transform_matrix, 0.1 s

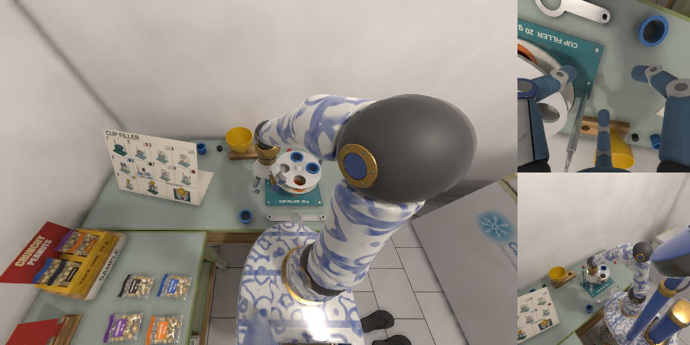R 356 128 184, 0 -1 -100, 22 97 -1, 75, tips 0 -45 146, 39 23 146, -40 23 146. Base. Camera 12 152 756, 57 1 -82, 1 -100 0
matrix: -0.975 0.224 0.001 0.356 0.224 0.974 -0.006 0.128 -0.002 -0.006 -1.000 0.184; gripper: 0.075; thumb: 0.000 -0.045 0.146; index: 0.039 0.023 0.146; middle: -0.040 0.023 0.146
base: 0.000 0.000 0.000

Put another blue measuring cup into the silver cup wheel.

matrix: -0.972 0.236 -0.002 0.323 0.236 0.972 -0.003 0.159 0.002 -0.003 -1.000 0.148; gripper: 0.076
